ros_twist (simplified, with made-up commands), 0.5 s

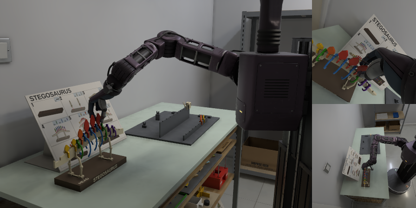R 591 -103 188, 3 -4 -100, 91 -41 4, 16, tips 13 25 105, 20 54 106, 6 54 106, -8 34 54, -18 33 48. Base. Camera 342 908 474, 4 -97 -22, -100 -4 0

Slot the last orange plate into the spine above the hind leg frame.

twist: {linear: {x: -0.003, y: -0.026, z: 0.071}, angular: {x: 0.00, y: 0.00, z: 0.00}}
gripper: {position: 0.016}
thumb: {thumb_x: 0.000, thumb_y: 0.000, thumb_z: 0.000}
index: {index_x: 0.000, index_y: 0.000, index_z: 0.000}
middle: {middle_x: 0.000, middle_y: 0.000, middle_z: 0.000}
ring: {ring_x: 0.000, ring_y: 0.000, ring_z: 0.003}
little: {little_x: -0.001, little_y: 0.000, little_z: 0.002}
cmd_vel: {linear: {x: 0.000, y: 0.000}, angular: {z: 0.000}}
